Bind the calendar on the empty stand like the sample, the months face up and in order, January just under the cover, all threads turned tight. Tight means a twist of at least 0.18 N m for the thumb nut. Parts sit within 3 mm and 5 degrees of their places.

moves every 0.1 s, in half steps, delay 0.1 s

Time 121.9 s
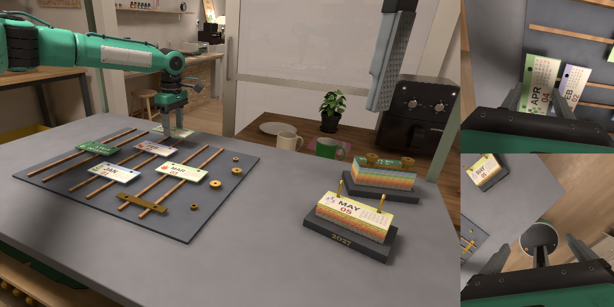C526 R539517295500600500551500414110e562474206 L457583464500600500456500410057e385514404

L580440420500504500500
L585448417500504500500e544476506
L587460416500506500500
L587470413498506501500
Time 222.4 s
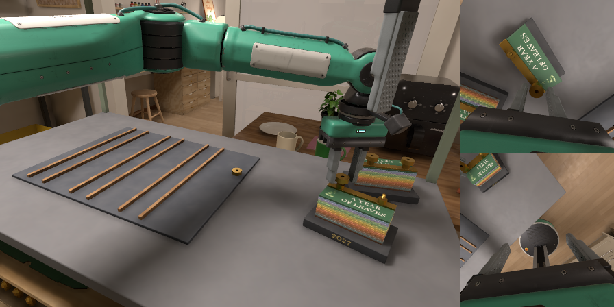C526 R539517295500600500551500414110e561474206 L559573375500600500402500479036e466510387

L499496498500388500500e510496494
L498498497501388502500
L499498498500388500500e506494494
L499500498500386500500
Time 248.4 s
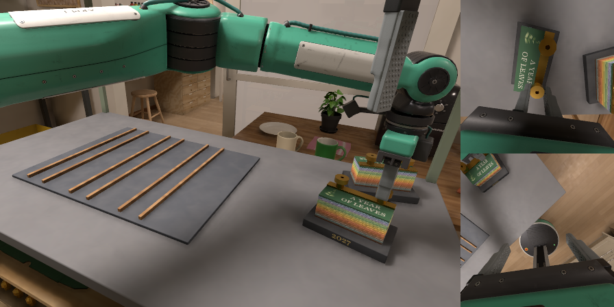C526 R539517295500600500551500414110e561474206 L575573362500600500560500580026e482506372

hold
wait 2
L497498499500546500500
L497498499500594500500
L497498499500612500500e504508495
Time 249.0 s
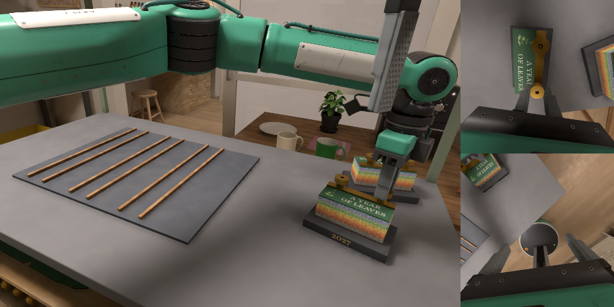C526 R539517295500600500551500414110e561474206 L575573362500600500571500571026e482507372

L497498499500612500500
L497498499500612500500
L497498499500614500500e506510494
L496498498500614500500
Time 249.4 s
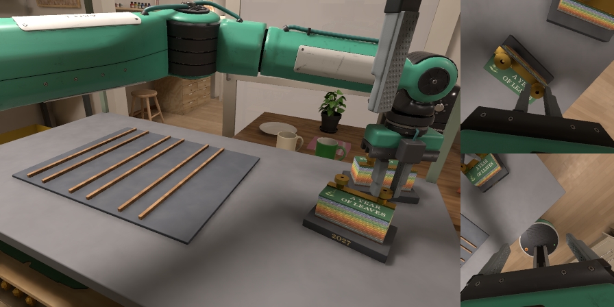C526 R539517295500600500551500414110e561474206 L575573362500600500598500483026e482509373

L496498498500612500500
L494498499500612500500e507510496
L494498499500614500500
L496498500500614500500e506504494
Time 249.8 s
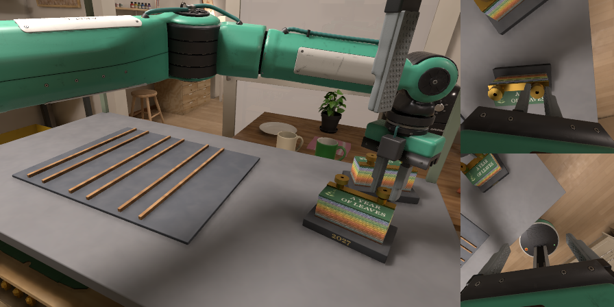C526 R539517295500600500551500414110e561474206 L575573362500600500551500414026e482510373

L496498500500612500500
L496498500500612500500
L496498500500614500500
L496498500500614500500e506506494
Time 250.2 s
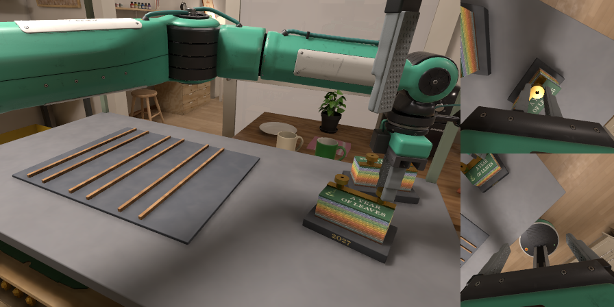C526 R539517295500600500551500414110e561473205 L575573362500600500468500405026e482511373

L496498500500612500500
L496498500500612500500
L497498502500612500500e501504494
L497498502500614500500
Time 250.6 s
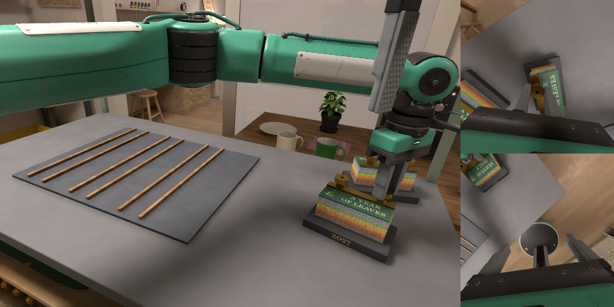C526 R539517295500600500551500414110e561474206 L575573362500600500407500463026e482512373

L497498502502614499500
L497498502502612499500e502502496
L497498502500612500500
L497498502500612500500
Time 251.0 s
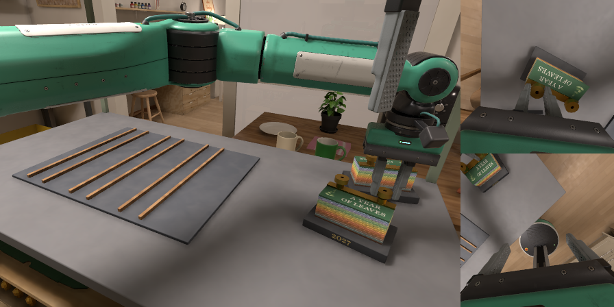C526 R539517295500600500551500414110e561474206 L575573362500600500411500546026e482513373

L497498502500612500500e504506495
L497498502500614500500
L498498501499606498500
L498498501499566498500e502500496
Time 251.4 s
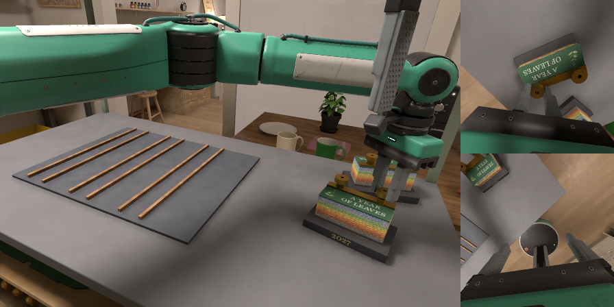C526 R539517295500600500551500414110e561474206 L575573362500600500477500597026e482513373

hold
hold
L498498501500500500500
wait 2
L498498501500498500511
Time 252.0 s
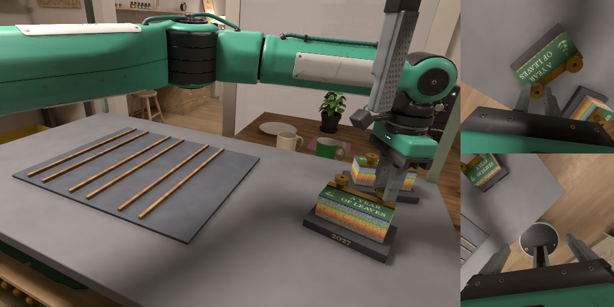C526 R539517295500600500551500414110e561474206 L575573362500600500496500600026e482513373

hold
hold
hold
L496498498500492500500
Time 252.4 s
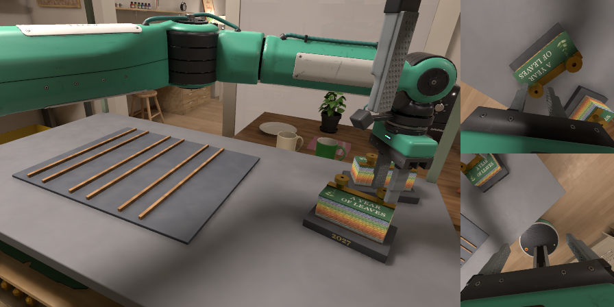C526 R539517295500600500551500414110e561474206 L575573362500600500495500600037e482513373

L496498498500452500500
L497498499500410500500
L497498499500392500500e506500494
L497498499500388500500
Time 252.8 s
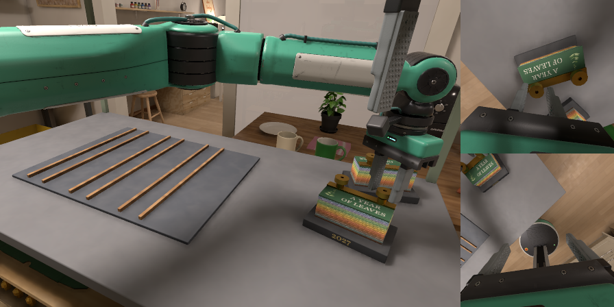C526 R539517295500600500551500414110e561474206 L575573362500600500452500588037e482514373

L497496499500388500500
L497498499500388500500e507498493
L499498498501388502500
L499498498500388500500
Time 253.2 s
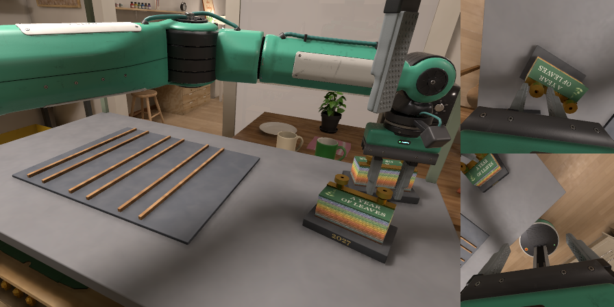C526 R539517295500600500551500414110e561474206 L575573362500600500402500521037e481513374

L496498498500386500500e504500495
L497498499500388500500
L499496498500388500500e505496492
L497498499500388500500
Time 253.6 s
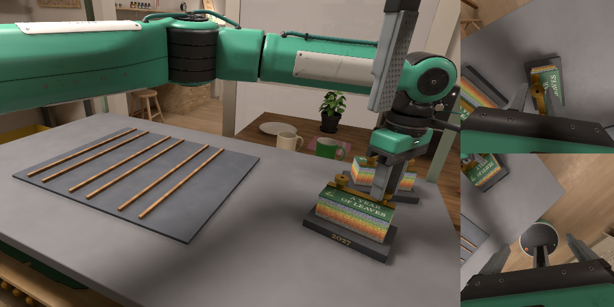C526 R539517295500600500551500414110e561474206 L575573362500600500420500440037e482512373

L497498499500388500500
L497498499500388500500e509498492
L497498499500388500500
L496496498500388500500
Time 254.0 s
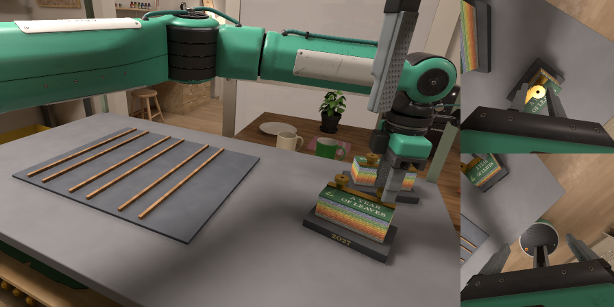C526 R539517295500600500551500414110e561474206 L575573362500600500483500402037e482511373

L497498499500388500500e509498492
L497498499500388500500
L497498499500388500500
L497500499500388500500e505496492
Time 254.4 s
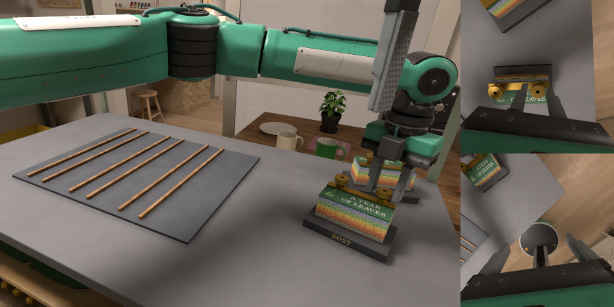C526 R539517295500600500551500414110e561473206 L575573362500600500571500429037e482510373

L497498499500388500500
L499496498500394500479
L497498499500434500500
L497498499500478500500
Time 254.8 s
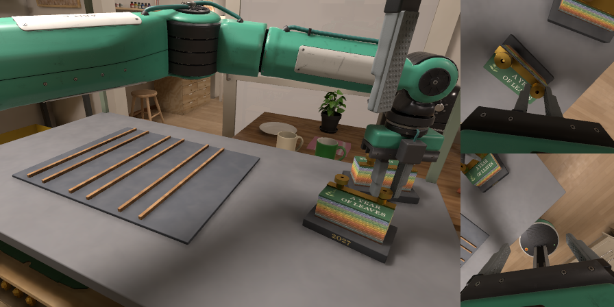C526 R539517295500600500551500414110e561474206 L575573362500600500600500501026e482509373

hold
L497498499500508500500
L497498499500548500500e501502494
L497498499500590500500
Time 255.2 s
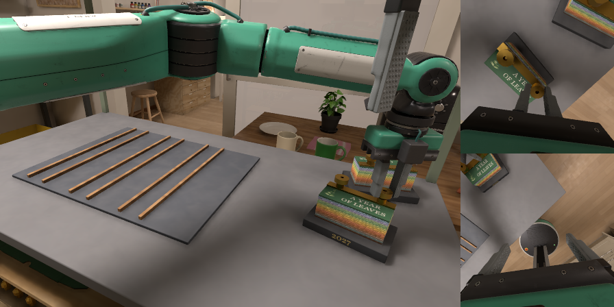C526 R539517295500600500551500414110e561474206 L575573362500600500600500498025e482509373

L497498499500610500500
L497498499499614498500e505510497
L496498500499612498500
L496498500500612500500e502506496
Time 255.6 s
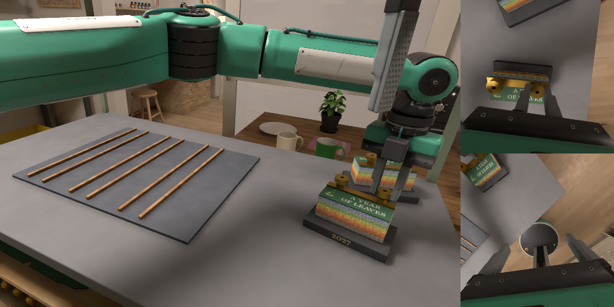C526 R539517295500600500551500414110e561474206 L575573362500600500566500425026e482510373

L496498500500612500500
L496498500500612500500
L496498500500612500500e504506495
L496498500500612500500
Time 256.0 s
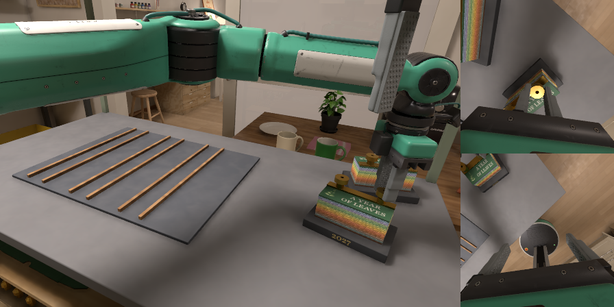C526 R539517295500600500551500414110e561474206 L575573362500600500487500401025e482511373

L496498500500612500500
L496498500500614500500e504506495
L496498500500614500500
L496498500500612500500
